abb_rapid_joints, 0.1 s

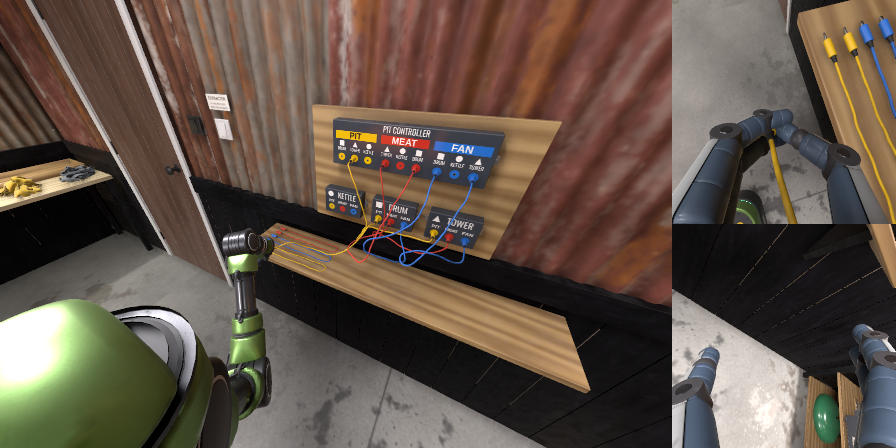R joints 6 -40 132 18 -63 27, 383 -244 738, 85 -24 -47, 23 -63 74, 126, tips 0 -75 146, 12 74 147, -12 74 147. L joints 39 21 114 21 -91 116, 524 586 923, 17 50 -85, 93 -36 -2, 0, tips 0 0 141, 12 0 143, -12 -2 143. Torso joints 491. Base. Head 27 34. Camera 110 42 1515, 73 38 -57, 46 -89 0
T_ROB_R: MoveAbsJ [6.2,-40.4,132.0,17.8,-63.0,27.3], vmax, fine, tool0;
T_ROB_R: g_MoveTo 126.1;
T_ROB_R: Set_thumb [0.0,-74.9,145.6];
T_ROB_R: Set_index [11.5,73.7,146.7];
T_ROB_R: Set_middle [-11.5,73.7,146.7];
T_ROB_L: MoveAbsJ [39.5,21.3,114.2,20.5,-90.7,115.9], vmax, fine, tool0;
T_ROB_L: g_MoveTo 0.0;
T_ROB_L: Set_thumb [0.0,-0.2,141.3];
T_ROB_L: Set_index [11.5,-0.1,142.8];
T_ROB_L: Set_middle [-11.5,-1.9,143.1];
Set_torso [490.9];
Set_base [0.0,0.0,0.0];
Set_head [27.4,34.4];

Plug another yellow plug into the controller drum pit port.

T_ROB_R: Set_thumb [0.0,-74.8,145.6];
T_ROB_R: Set_index [11.5,73.6,146.8];
T_ROB_R: Set_middle [-11.5,73.6,146.8];
T_ROB_L: MoveAbsJ [42.2,24.0,118.2,25.5,-90.2,108.5], vmax, fine, tool0;
T_ROB_L: Set_thumb [0.0,-20.6,127.0];
T_ROB_L: Set_index [11.5,14.0,134.7];
T_ROB_L: Set_middle [-11.5,13.3,134.7];
